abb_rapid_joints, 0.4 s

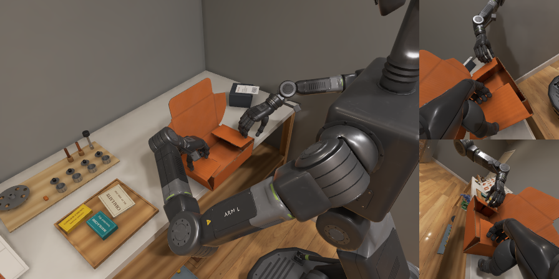R joints 32 56 -52 105 96 -38 -50, 417 -151 907, 15 29 -95, 34 88 32, 50, tips 15 14 125, 21 79 125, 4 79 125, -12 81 122, -27 82 109. L joints 42 32 -42 86 85 -73 -55, 467 108 921, 1 -14 -99, -8 99 -14, 55, tips 10 -10 124, 21 -81 126, 4 -78 125, -12 -79 122, -27 -81 109. Torso joints 380. Base. Camera -68 613 1639, 53 -56 -64, -75 -66 -5
T_ROB_R: MoveAbsJ [31.8,55.6,-52.0,104.5,96.3,-37.8,-49.8], vmax, fine, tool0;
T_ROB_R: g_MoveTo 50.5;
T_ROB_R: Set_thumb [15.2,13.8,124.8];
T_ROB_R: Set_index [21.2,79.3,124.8];
T_ROB_R: Set_middle [4.3,79.2,125.1];
T_ROB_R: Set_ring [-12.3,80.6,121.8];
T_ROB_R: Set_little [-27.3,82.2,109.3];
T_ROB_L: MoveAbsJ [41.7,32.5,-42.2,86.2,85.0,-72.9,-55.3], vmax, fine, tool0;
T_ROB_L: g_MoveTo 54.6;
T_ROB_L: Set_thumb [10.3,-10.0,124.4];
T_ROB_L: Set_index [21.4,-80.7,125.9];
T_ROB_L: Set_middle [3.7,-78.5,125.1];
T_ROB_L: Set_ring [-12.4,-78.7,121.6];
T_ROB_L: Set_little [-27.1,-81.2,109.3];
Set_torso [380.3];
Set_base [0.0,0.0,0.0];

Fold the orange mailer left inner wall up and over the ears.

T_ROB_R: MoveAbsJ [31.9,55.3,-52.2,104.0,96.1,-38.0,-49.8], vmax, fine, tool0;
T_ROB_R: g_MoveTo 50.3;
T_ROB_R: Set_thumb [15.8,13.9,124.3];
T_ROB_R: Set_index [21.2,78.4,125.8];
T_ROB_R: Set_middle [4.0,79.8,125.6];
T_ROB_R: Set_ring [-12.3,81.0,121.8];
T_ROB_R: Set_little [-27.0,83.0,109.3];
T_ROB_L: MoveAbsJ [47.5,31.1,-48.1,87.7,76.9,-78.8,-46.5], vmax, fine, tool0;
T_ROB_L: g_MoveTo 46.9;
T_ROB_L: Set_thumb [14.6,-15.4,124.3];
T_ROB_L: Set_index [20.6,-79.7,125.0];
T_ROB_L: Set_middle [4.7,-78.0,125.1];
T_ROB_L: Set_ring [-12.4,-76.3,121.6];
T_ROB_L: Set_little [-27.1,-78.7,109.2];
